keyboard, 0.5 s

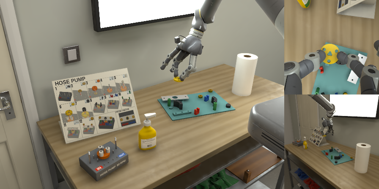R 164 482 1130, -36 91 -19, -48 0 88, 23, tips 0 -25 176, 30 94 177, 0 21 178, -30 94 177. Base. Camera 1535, -1 46 89, 100 1 0

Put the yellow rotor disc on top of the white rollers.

> a82 s90 e2 x15 thumb 0 1 0 middle 0 -2 -1
